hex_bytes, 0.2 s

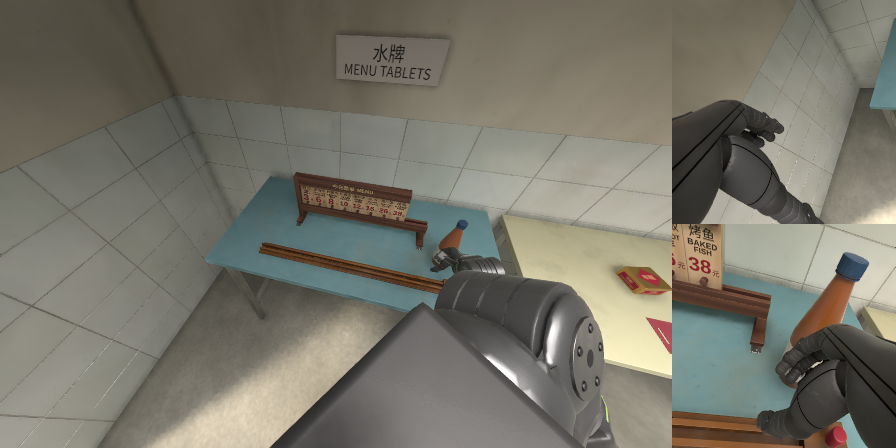R 314 598 389, -34 91 23, 57 0 82, 37, tips 12 15 105, 18 64 105, 3 64 105, -11 65 102, -23 66 92. L -433 126 64, 0 100 0, 62 0 -78, 81, tips 13 10 103, 18 -89 104, 3 -90 105, -11 -90 102, -24 -88 86. Base. Head -39 47. Camera 718, 0 73 68, 100 0 0

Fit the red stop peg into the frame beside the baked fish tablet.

5FE8957D37E27D483A8AD8008008008008008008008008008008008008008008008008047FE800800800000800800800800800800800800800800800800800800800800800800800800
